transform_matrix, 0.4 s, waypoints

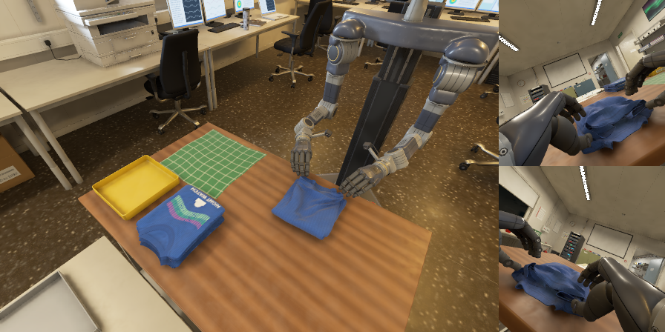R 542 -73 851, 57 47 -68, 70 17 69, 33, tips 15 23 124, 21 71 125, 4 71 125, -13 72 122, -28 73 109. L 532 77 856, 63 -38 -68, -72 6 -69, 33, tips 14 -23 124, 21 -71 125, 4 -71 125, -13 -72 122, -28 -73 109. Base. Camera 1213 177 1514, -58 -46 -68, -63 78 1
right matrix: -0.436 0.700 0.565 0.542 0.869 0.166 0.466 -0.073 0.232 0.695 -0.681 0.851; gripper: 0.033; thumb: 0.015 0.023 0.124; index: 0.021 0.071 0.125; middle: 0.004 0.071 0.125; ring: -0.013 0.072 0.122; little: -0.028 0.073 0.109
left matrix: -0.301 -0.720 0.626 0.532 -0.924 0.058 -0.377 0.077 0.235 -0.692 -0.683 0.856; gripper: 0.033; thumb: 0.014 -0.023 0.124; index: 0.021 -0.071 0.125; middle: 0.004 -0.071 0.125; ring: -0.013 -0.072 0.122; little: -0.028 -0.073 0.109
base: 0.000 0.000 0.000

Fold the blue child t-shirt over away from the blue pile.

right matrix: -0.338 0.864 0.373 0.555 0.911 0.201 0.359 -0.095 0.236 0.461 -0.855 0.912; gripper: 0.034; thumb: 0.015 0.021 0.124; index: 0.021 0.072 0.125; middle: 0.004 0.072 0.125; ring: -0.013 0.073 0.122; little: -0.028 0.075 0.109
left matrix: -0.240 -0.881 0.407 0.544 -0.943 0.112 -0.314 0.096 0.231 -0.459 -0.858 0.914; gripper: 0.035; thumb: 0.015 -0.022 0.124; index: 0.021 -0.072 0.125; middle: 0.004 -0.072 0.125; ring: -0.013 -0.073 0.122; little: -0.028 -0.075 0.109
